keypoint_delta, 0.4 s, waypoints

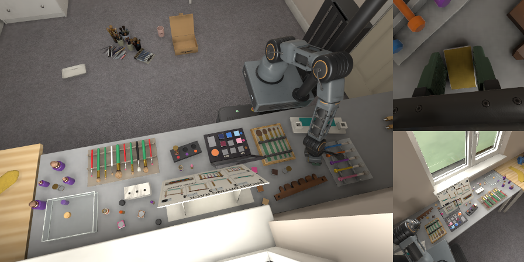R 629 998 316, 48 86 -15, -30 0 -95, 40. Base. Camera 1804, 1 90 43, 100 -1 0

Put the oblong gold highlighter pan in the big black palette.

R499493501499500495502499505 B500500500
